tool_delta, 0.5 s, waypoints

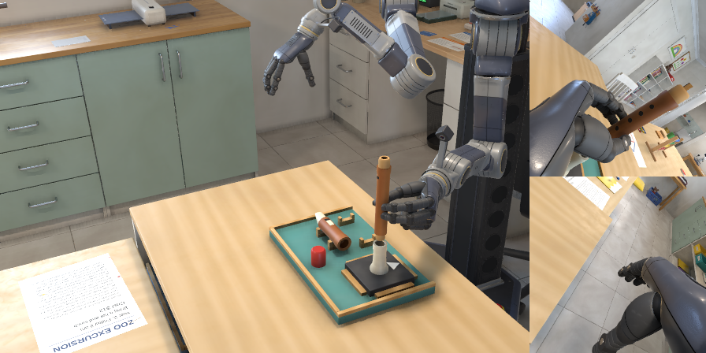R 41 574 1582, 0 100 0, -93 0 -37, 96, tips 15 -12 123, 21 106 124, 4 106 125, -13 107 122, -28 104 102. L 191 610 1006, -96 0 -28, -28 0 96, 19, tips 15 -29 124, 24 -62 125, 6 -63 125, -10 -43 56, -22 -42 51. Base. Camera 1585, -3 47 88, 100 5 0

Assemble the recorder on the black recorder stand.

R500500500500499500500 L491499501501497497485t501488497i499506498m500505498r500500500l500500500 B500500500
